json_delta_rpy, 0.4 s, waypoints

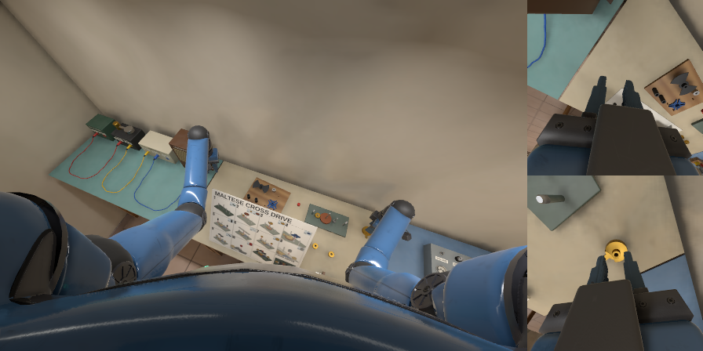R 389 -465 59, 0 1 -100, 78 -62 0, 29. L 567 293 171, -4 0 -100, 22 -98 -1, 29. Base. Camera 98 5 941, 51 5 -86, 9 -100 0

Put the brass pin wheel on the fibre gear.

{"right": {"position": {"x": -0.4, "y": -4.0, "z": -9.3}, "rotation": {"roll": -0.5, "pitch": 0.0, "yaw": 0.8}}, "left": {"position": {"x": 0.0, "y": 0.5, "z": -0.2}}}
